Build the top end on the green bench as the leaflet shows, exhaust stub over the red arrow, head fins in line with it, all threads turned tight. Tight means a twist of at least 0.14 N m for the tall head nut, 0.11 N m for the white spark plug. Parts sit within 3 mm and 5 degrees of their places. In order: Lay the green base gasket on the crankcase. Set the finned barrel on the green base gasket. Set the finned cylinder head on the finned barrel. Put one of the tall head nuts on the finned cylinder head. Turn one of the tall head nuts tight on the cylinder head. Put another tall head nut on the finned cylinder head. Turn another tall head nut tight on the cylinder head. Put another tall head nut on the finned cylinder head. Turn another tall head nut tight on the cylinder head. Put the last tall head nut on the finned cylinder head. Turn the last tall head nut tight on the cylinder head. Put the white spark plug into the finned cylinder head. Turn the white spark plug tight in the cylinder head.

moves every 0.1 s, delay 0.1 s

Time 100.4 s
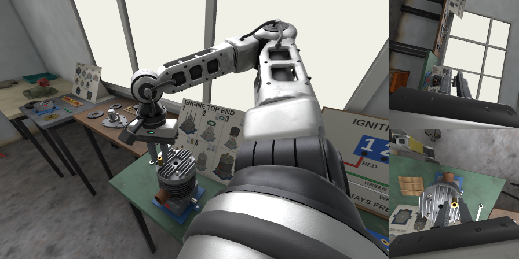C534 R473580329500600500400500506022e541509346 L369576229516500599500400500013e425583145 E440534

R500500500500450500500
R500500500500468501500
hold
R500500500500498500500
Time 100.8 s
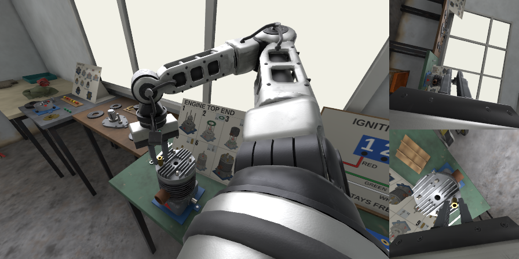C534 R473580329500600500414500450022e541510347 L369576229516500599500400500013e425583145 E440534

R500500500500500499486
hold
hold
hold
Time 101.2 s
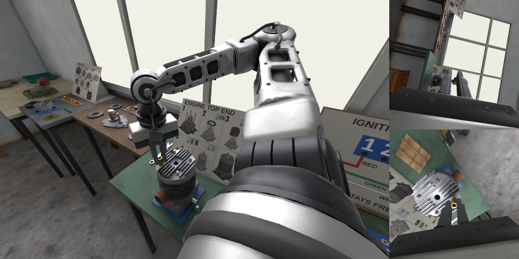C534 R473580329500600500414500449012e541510347 L369576229516500599500400500013e425583145 E440534

R501500500500504500500
R501500500500522500500
R501500500500542500500e500498499
R501500500500552500500
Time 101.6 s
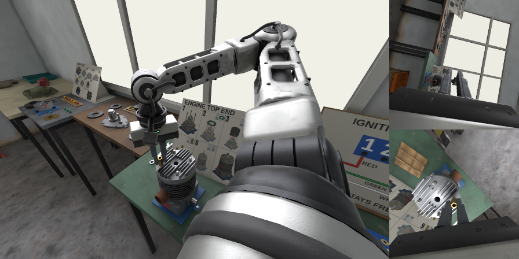C534 R473580329500600500405500469012e541510347 L369576229516500599500400500013e425583145 E440534

R501500500500554500500
R501500500500555500500e498496498
R501500500500555499500
R501500500500555499500
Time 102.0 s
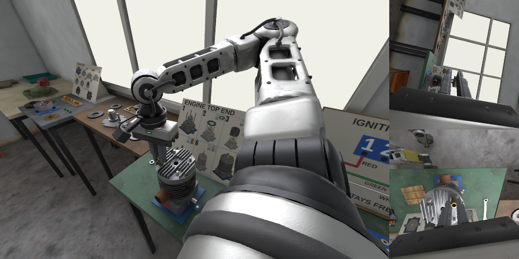C534 R473580329500600500411500545012e541508346 L369576229516500599500400500013e425583145 E440534

R501500500500555500500
R501500500500555500500e500496498
R501500500500554499500
R501500500500554499500
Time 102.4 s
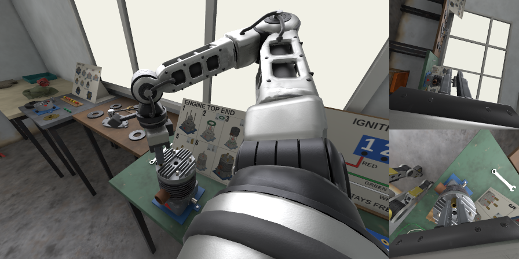C534 R472580329500600500470500595012e540505345 L369576229516500599500400500013e425583145 E440534

R501500500500554499500
R501500500500555500500
R501500500500555500500
R501500500500554499500e497492497
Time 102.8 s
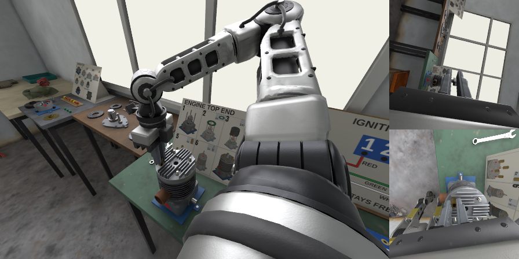C534 R472580329500600500547500588012e539501343 L369576229516500599500400500013e425583145 E440534

R501500500500554499500
R501500499500554500500
R501500499500554500500
R501500499499554500500
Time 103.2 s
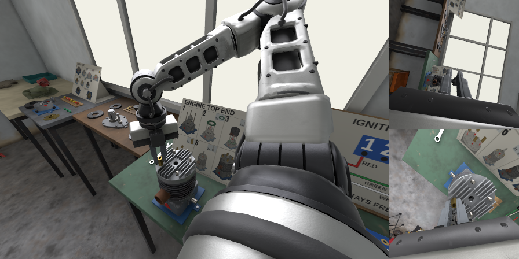C534 R473580329500600500596500528012e538497342 L369576229516500599500400500013e425583145 E440534

R501500499499553500500
R501500499499553499500
R501500499500554499500
R501501499500554500500
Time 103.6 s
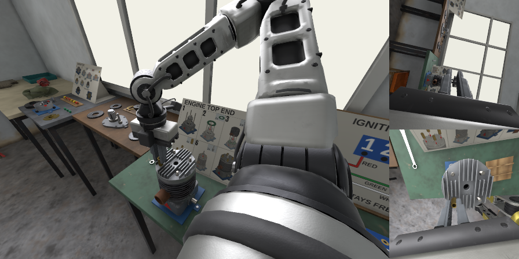C534 R473580329500600500587500452012e535491338 L369576229516500599500400500013e425583145 E440534

R501501499500550500510
R500500500500532499509
R500500500500512500500
hold
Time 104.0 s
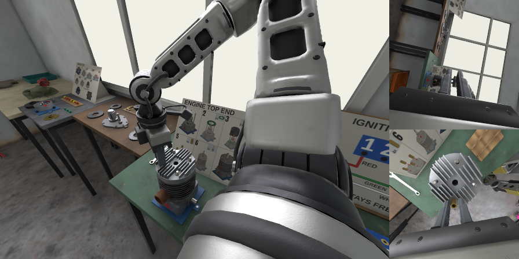C534 R473581329501600500546500411021e531484333 L369576229516500599500400500013e425583145 E440534

hold
hold
R500500500500478500500
R500500500500455500500
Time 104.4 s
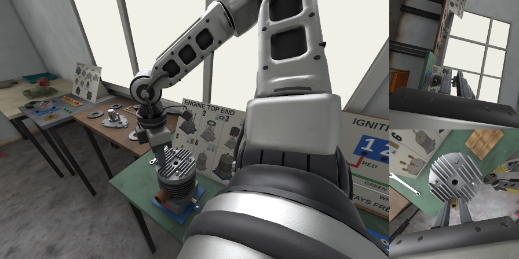C534 R473581329500600500549500413021e532484333 L369576229516500599500400500013e425583145 E440534

R500500500500446500500
R500500500500446500500e508519513
R500500500500445500500
R500500500500445500500
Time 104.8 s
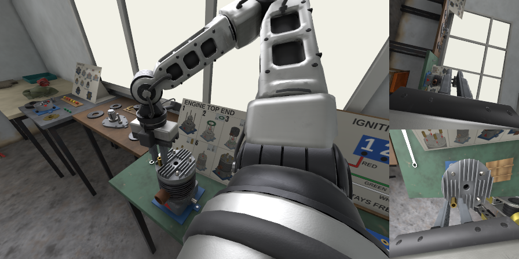C534 R473581329500600500596500473021e535491338 L369576229516500599500400500013e425583145 E440534

R500500500500445500500
R500500500500445500500
R500500500500446500500
R500500501500446500500
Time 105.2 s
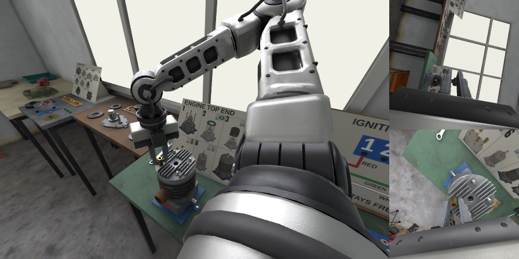C534 R473581329500600499586500551021e538497342 L369576229516500599500400500013e425583145 E440534

R500500500500445500500
R500500500500445501500
R500500500500445501500e504513505
R500501500500445500500
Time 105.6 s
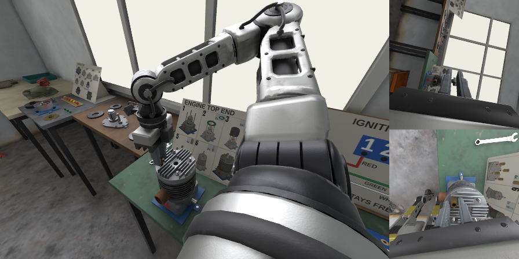C534 R473581329500600500523500597021e539502344 L369576229516500599500400500013e425583145 E440534

R500501500500445500500
R500500500500446500500
R500500500500446500500
R500500500500445500500
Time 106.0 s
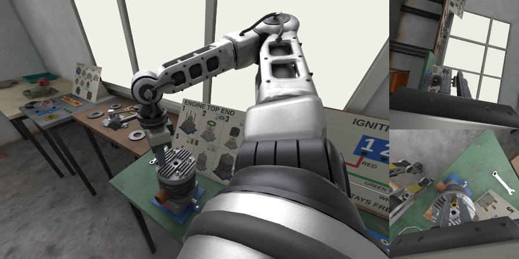C534 R473581329500600500446500584021e540506345 L369576229516500599500400500013e425583145 E440534

R500500500500445500500e502510503
R500500500500445500500
R500500500500445500500
R500500500500446500500
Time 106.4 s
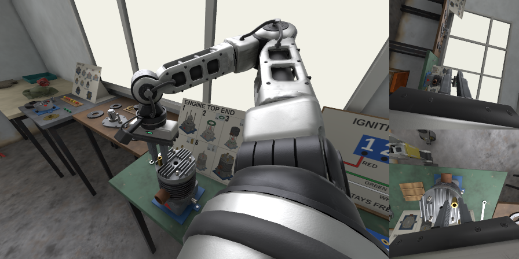C534 R473580329500600500402500519021e540509346 L369576229516500599500400500013e425583145 E440534

R500500500499446500500
R500500500500445500500
R500500500500445500500
R500500500500449500500
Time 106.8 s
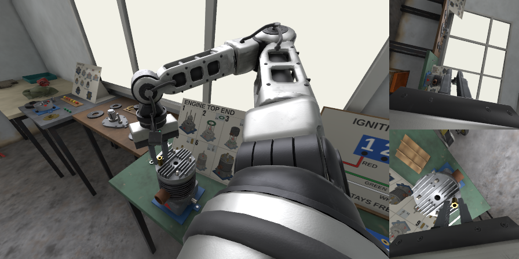C534 R473580329500600500418500442021e541510347 L369576229516500599500400500013e425583145 E440534

R500500500500468500500
R500500500500488500500
hold
R500500500500500500487
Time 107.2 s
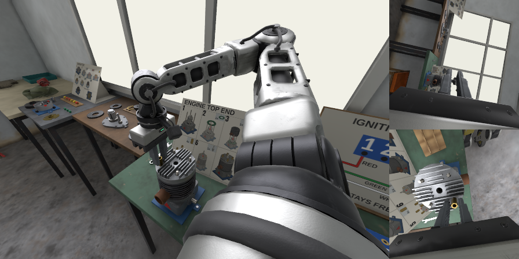C534 R473580329500600500446500416021e541511347 L369576229516500599500400500013e425583145 E440534

hold
hold
hold
R500500500500504500495
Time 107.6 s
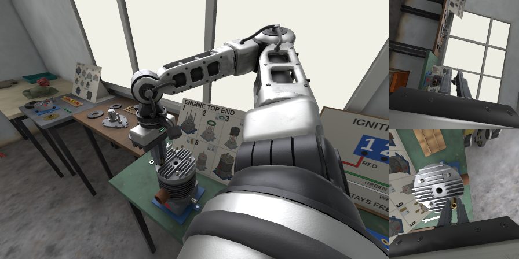C534 R473580329500600500446500416012e541511347 L369576229516500599500400500013e425583145 E440534

R500500500500522500504e500502501
R500500500500542500500
R500500500500553500500
R500500501500555500500
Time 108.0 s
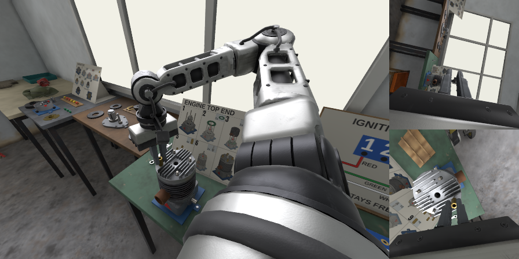C534 R473581329500600500417500444012e541511347 L369576229516500599500400500013e425583145 E440534

R500500501500555500500
R501500501500555500500e501498499
R501500501500555500500
R501500501500555499500
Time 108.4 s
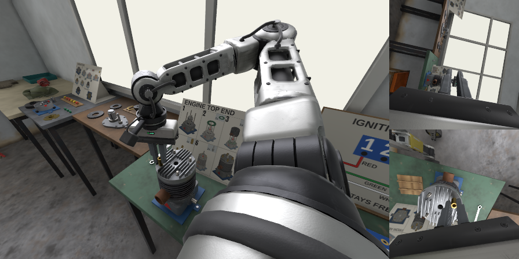C534 R473581329500600500402500522012e541509347 L369576229516500599500400500013e425583145 E440534

R501500501500554499500
R501500501500554500500
R501500501500555500500e500495498
R502500500500555499500
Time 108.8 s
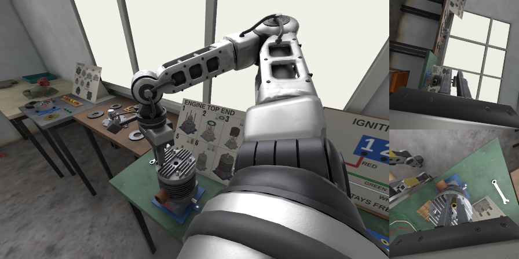C534 R472581329500600499448500585012e540506346 L369576229516500599500400500013e425583145 E440534

R502500500500555499500
R502500500500555499500
R502500500500555499500e498493497
R502500500500555499500
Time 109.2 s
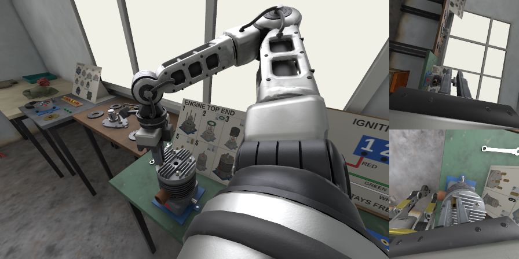C534 R472581329499600500526500597012e540503344 L369577229516500599500400500013e425583145 E440534

R502500500500555499500
R502500499500554499500
R502500499499554499500
R501500499499555499500
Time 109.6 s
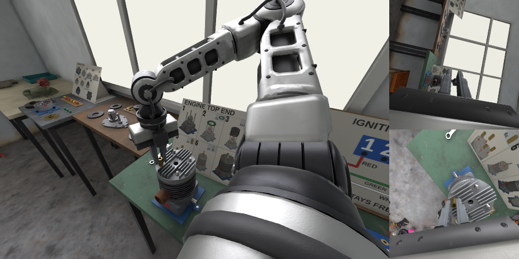C534 R472581329500600500587500549012e538499343 L369576229516500599500400500013e425583145 E440534

R501500499500555499500
R501500499500555499500e494487493
R501500499500555499500
R501500499500555500500
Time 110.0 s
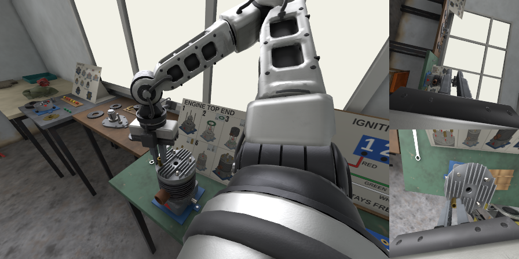C534 R473581329500600500596500470012e536493340 L369576229516500599500400500013e425583145 E440534

R501500499499554500500
R500500499499551500510
R500500499500533500509
hold
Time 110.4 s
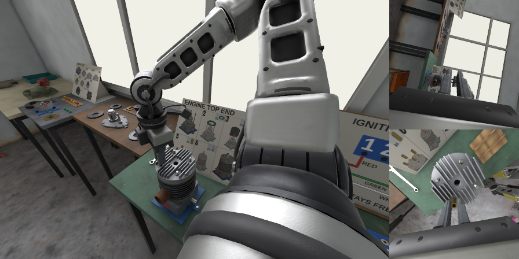C534 R473581329500600500550500413022e533487335 L369576229516500599500400500013e425583145 E440534

hold
hold
hold
R500500500500478500500
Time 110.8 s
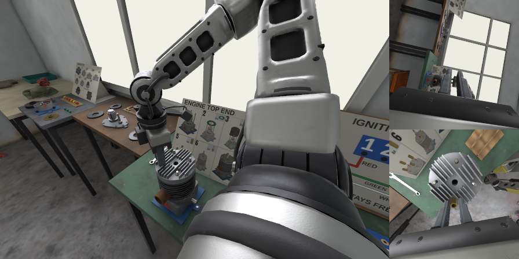C534 R473581329500600500546500411021e532485334 L369576229516500599500400500013e425583145 E440534

R500500500500455500500
R500501500500446500500
R500500501500445500500
R500500500500445500500
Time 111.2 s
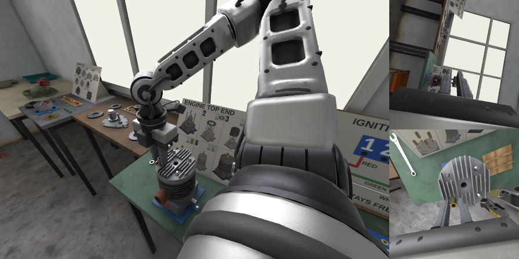C534 R473581329500600500589500454021e535490337 L369576229516500599500400500013e425583145 E440534

R500500500500446500500e506517510
R500500500500446500500
R500500500500445500500
R500500500500445500500
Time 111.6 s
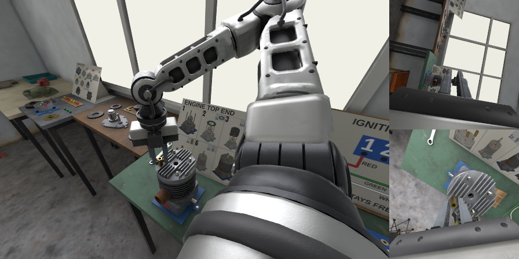C534 R473581329500600499595500532021e537497342 L369576229516500599500400500013e425583145 E440534

R500500500500445500500
R500500500500445500500
R500500500500445500500
R500500500500446501500
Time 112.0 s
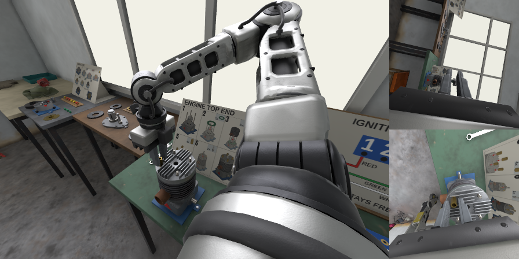C534 R473581329501600500542500591021e539501344 L369576229516500599500400500013e425583145 E440534

R500500500500446501500e504512504
R500500500500445500500
R500501500500445500500
R500500500500445500500
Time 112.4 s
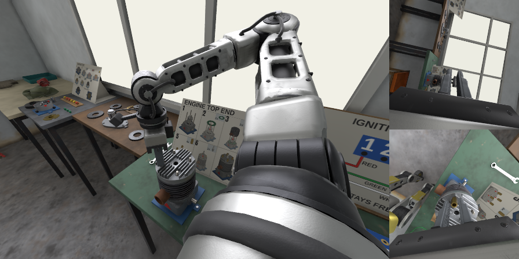C534 R473581329500600500463500593021e540505345 L369576229516500599500400500013e425583145 E440534

R500500500500445500500
R500500500500446500500
R500500500500446500500e502509503
R500500500500445500500
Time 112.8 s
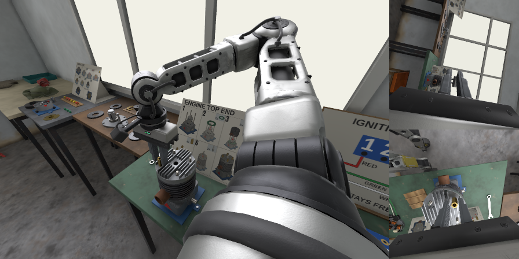C534 R473581329500600500408500539021e540508346 L369576229516500599500400500013e425583145 E440534

R500500500500445500500
R500500500500445500500
R500500500500445500500
R500500500500445500500
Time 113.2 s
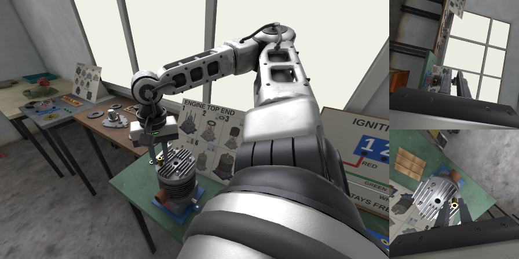C534 R473581329500600500408500460021e541510347 L369576229516500599500400500013e425583145 E440534

R500500500500449500500
R500500500500468500500
R500500500500488500500
hold
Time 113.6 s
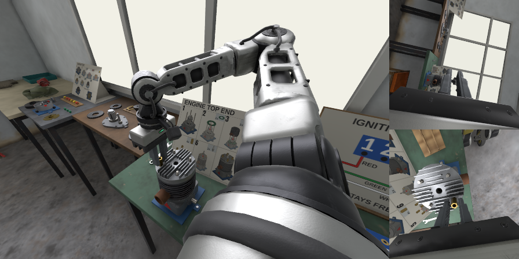C534 R473581329500600500446500416021e541511347 L369576229516500599500400500013e425583145 E440534

R500500500500500500487
hold
hold
hold
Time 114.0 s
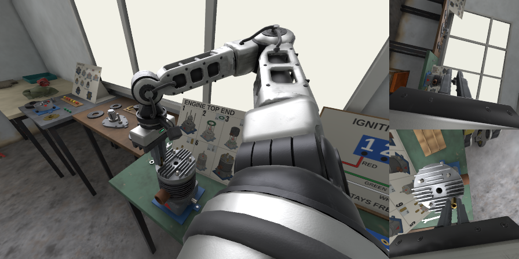C534 R473581329500600500447500415012e541511347 L369576229516500599500400500013e425583145 E440534

R500500500500504500495
R500500500500523500504e500502501
R500500500500543500500
R500500500500552500500
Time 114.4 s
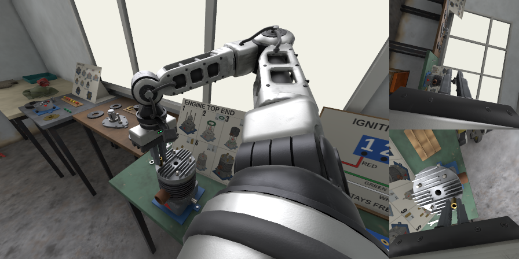C534 R473581329500600500429500430012e541512347 L369576229516500599500400500013e425583145 E440534

R500500501500554500500
R500500501500555500500
R501500501500555500500
R501500501500555500500e501499499
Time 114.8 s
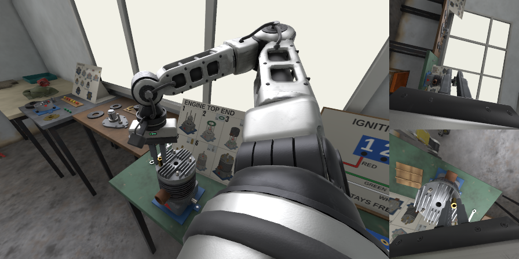C534 R473581329500600500400500501012e540510347 L369577229516500599500400500013e425583145 E440534

R501500501500555500500
R501500501500555499500
R501500501500555499500
R501500501500555500500
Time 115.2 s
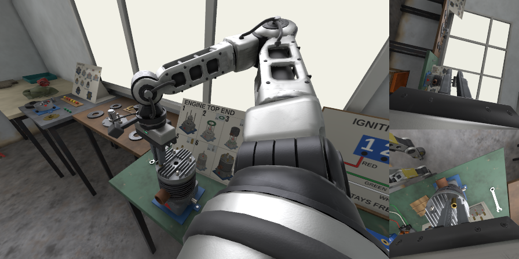C534 R472581329500600500432500573012e540508346 L369576229516500599500400500013e425583145 E440534

R502500500500555500500
R502500500500554499500e499495498
R502500500500554499500
R502500500500555499500
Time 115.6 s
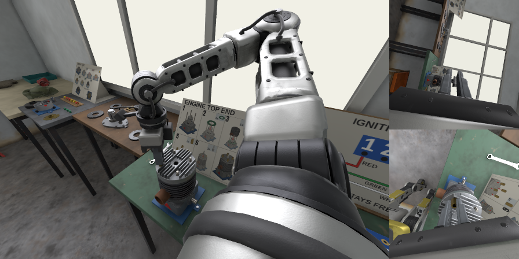C534 R472581329500600500505500600012e540505345 L369576229516500599500400500013e425583145 E440534

R502500500500555499500
R502500500500555499500
R502500499499555499500
R502500499499555499500
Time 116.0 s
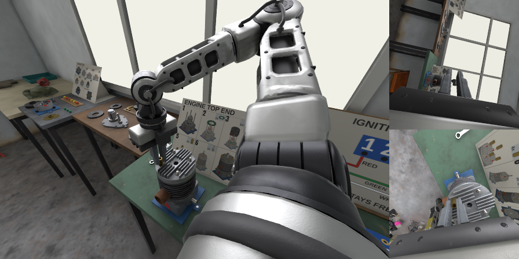C534 R472581329500600500576500565012e539500343 L369576229516500599500400500013e425583145 E440534

R501500499499555499500e497490496
R501500499500555499500
R501500499500554499500
R501501499500554500500
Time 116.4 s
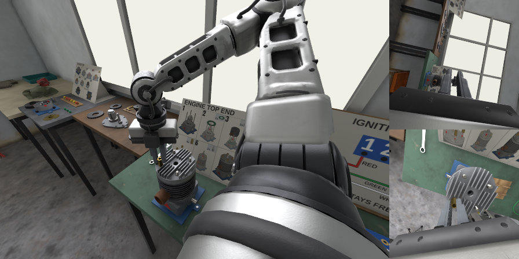C534 R472581329500600500600500490012e537496341 L369576229516500599500400500013e425583145 E440534

R501501499500555500500
R501501499499555500500
R500501499499551500510
R500500499500532499509
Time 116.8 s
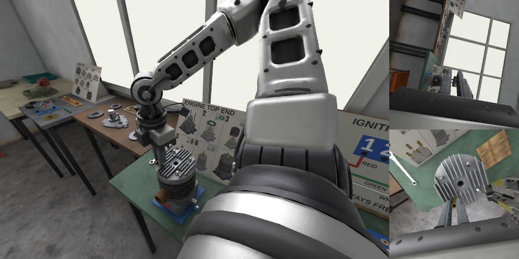C534 R473581329500600500562500422012e534489337 L369576229516500599500400500013e425583145 E440534

R500500500500512499500
hold
hold
R500500500
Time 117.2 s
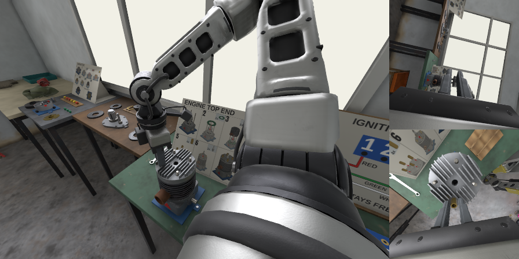C534 R473581329501600500546500411021e532486335 L369576229516500599500400500013e425583145 E440534

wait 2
R500500500500478500500e506510507
R500500500500455501500
R500500500500446501500
R500500500500446500500
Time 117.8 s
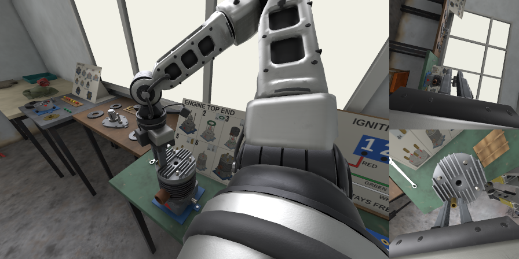C534 R473581329500600500572500430021e535490337 L369576229516500599500400500013e425583145 E440534

R500500500500445499500
R500500500500445500500
R500500500500445500500
R500500500500445500500
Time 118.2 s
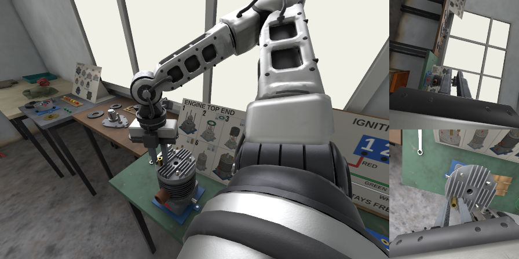C534 R473581329500600500600500503021e537496341 L369576229516500599500400500013e425583145 E440534

R500500500500446500500
R500501500500446501500
R500500500500445501500
R500500500500445500500
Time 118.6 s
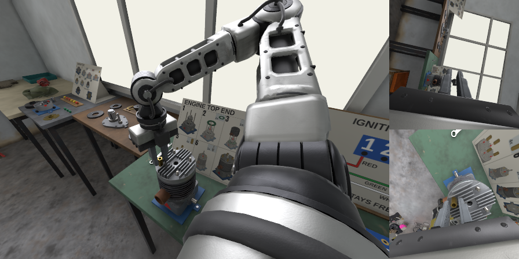C534 R473581329500600500567500574021e539501343 L369576229516500599500400500013e425583145 E440534

R500500500500445500500
R500500500500445500500e503512505
R500500500500445500500
R500500500500446500500
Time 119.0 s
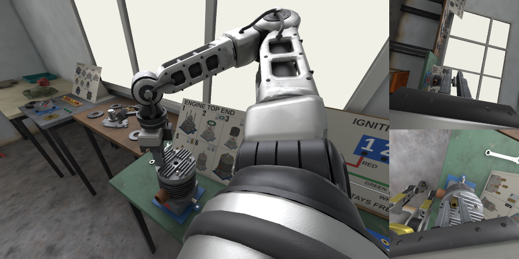C534 R473581329500600500493500600021e540505345 L369576229516500599500400500013e425583145 E440534

R500500500500446500500
R500500500500445500500
R500500500500445500500
R500500500500445500500
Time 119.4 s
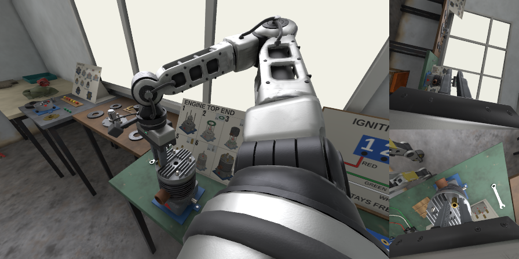C534 R473581329500600500423500564021e540508346 L369576229516500599500400500013e425583145 E440534

R500500500500445500500
R500500500500445500500e502508503
R500500500500446500500
R500501500500446500500
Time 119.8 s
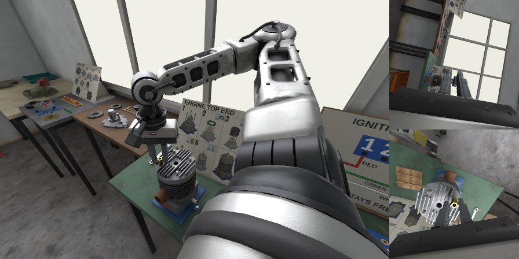C534 R473581329500600500401500489021e541510347 L369576229516500599500400500013e425583145 E440534

R500500500500445500500
R500500500500449500500
R500500500500468500500
R500500500500488500500
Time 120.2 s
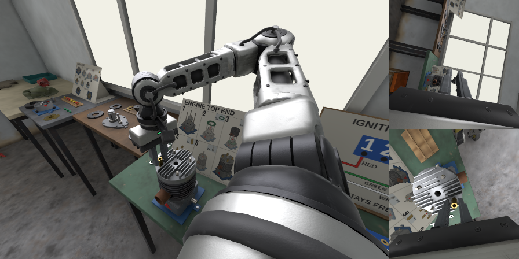C534 R473582329500600500437500422021e541512347 L369577229516500599500400500013e425583145 E440534

hold
R500500500500500500487
hold
hold
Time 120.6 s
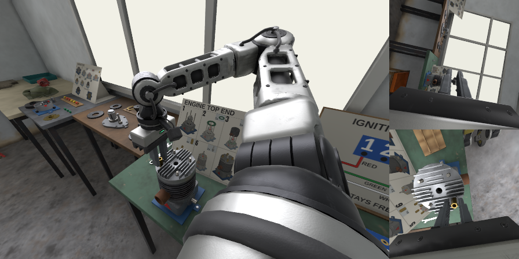C534 R473581329500600500446500416021e541512347 L369577229516500599500400500013e425583145 E440534

hold
R500500500500504499500
R500500500500522499495e500501501
R500500500500542500504
